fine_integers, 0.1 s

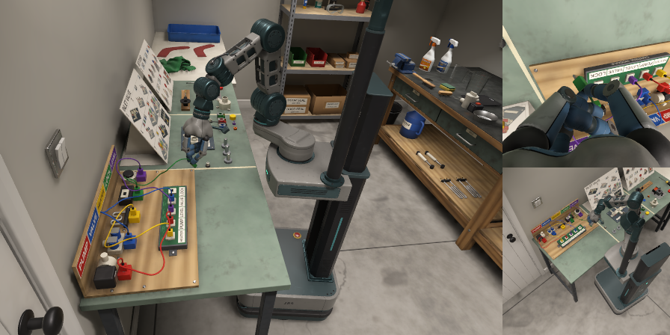R 463 128 137, 18 29 -94, 62 71 34, 0, tips 0 21 128, 9 0 157, 0 -19 96, -9 0 158. Base. Camera 292 1101 834, -4 -80 -59, -100 -1 8
46250,12778,13727,10439,28461,5255,0,0,2133,12820,872,0,15745,0,-1875,9556,-901,0,15751,0,0,0

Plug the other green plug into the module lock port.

49030,15450,14040,5385,27870,7892,7,0,2786,12153,-1014,0,14552,0,-2376,9765,964,0,14563,-4,1,0
